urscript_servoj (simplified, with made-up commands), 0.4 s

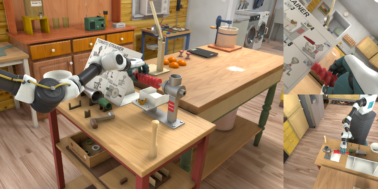R joints 26 53 67 25 -37 18, 544 -713 170, 36 -32 -88, 78 -41 47, 30, tips 16 23 124, 22 67 125, 4 69 125, -12 71 122, -27 69 109. Torso joints 378. Base. Camera -589 -836 620, 90 8 -43, 11 -99 4
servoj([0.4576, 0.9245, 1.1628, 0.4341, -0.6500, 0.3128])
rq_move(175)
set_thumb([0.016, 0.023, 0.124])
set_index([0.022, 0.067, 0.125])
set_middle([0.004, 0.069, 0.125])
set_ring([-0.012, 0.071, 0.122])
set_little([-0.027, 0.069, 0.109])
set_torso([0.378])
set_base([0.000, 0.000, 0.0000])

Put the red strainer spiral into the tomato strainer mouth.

servoj([0.6060, 0.8586, 0.9883, 0.2703, -0.6514, 0.3430])
rq_move(213)
set_thumb([0.015, 0.066, 0.105])
set_index([0.020, 0.043, 0.117])
set_middle([0.004, 0.057, 0.120])
set_ring([-0.012, 0.065, 0.120])
set_little([-0.026, 0.066, 0.109])
set_base([0.000, 0.000, 0.0004])
